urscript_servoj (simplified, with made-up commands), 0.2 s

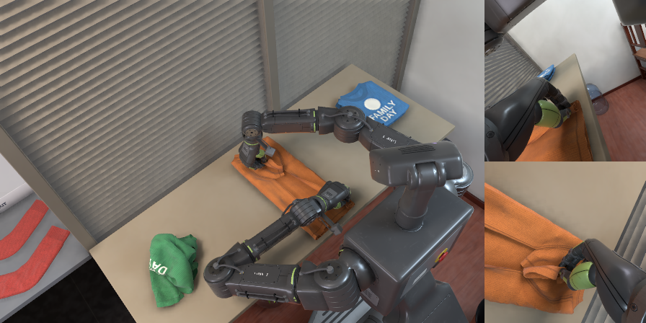R joints 94 -6 -96 41 95 -84 -35, 571 10 37, 0 -58 -82, 16 81 -57, 0, tips 16 47 121, 22 58 125, 4 56 124, -12 54 122, -28 55 109. L joints 67 37 -87 134 54 -34 19, 270 -76 21, 0 -42 -91, -8 90 -42, 0, tips 14 -44 123, 17 -58 126, 4 -55 125, -13 -50 122, -27 -51 109. Torso joints 383. Base. Camera -206 561 1290, 52 -31 -79, -63 -77 -12
right: servoj([1.6474, -0.1059, -1.6803, 0.7223, 1.6522, -1.4625, -0.6104])
right: rq_move(255)
right: set_thumb([0.016, 0.047, 0.121])
right: set_index([0.022, 0.058, 0.125])
right: set_middle([0.004, 0.056, 0.124])
right: set_ring([-0.012, 0.054, 0.122])
right: set_little([-0.028, 0.055, 0.109])
left: servoj([1.1678, 0.6455, -1.5233, 2.3426, 0.9383, -0.5932, 0.3334])
left: rq_move(255)
left: set_thumb([0.014, -0.044, 0.123])
left: set_index([0.017, -0.058, 0.126])
left: set_middle([0.004, -0.055, 0.125])
left: set_ring([-0.013, -0.050, 0.122])
left: set_little([-0.027, -0.051, 0.109])
set_torso([0.383])
set_base([0.000, 0.000, 0.0000])

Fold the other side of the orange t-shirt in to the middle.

right: servoj([1.6456, -0.1216, -1.6786, 0.7032, 1.6509, -1.4640, -0.6140])
right: set_thumb([0.018, 0.065, 0.112])
right: set_index([0.021, 0.043, 0.119])
right: set_middle([0.005, 0.051, 0.122])
right: set_ring([-0.012, 0.054, 0.121])
right: set_little([-0.027, 0.055, 0.109])
left: servoj([1.1712, 0.6614, -1.5261, 2.3505, 0.9469, -0.5860, 0.3253])
left: set_thumb([0.018, -0.068, 0.111])
left: set_index([0.020, -0.039, 0.119])
left: set_middle([0.005, -0.048, 0.122])
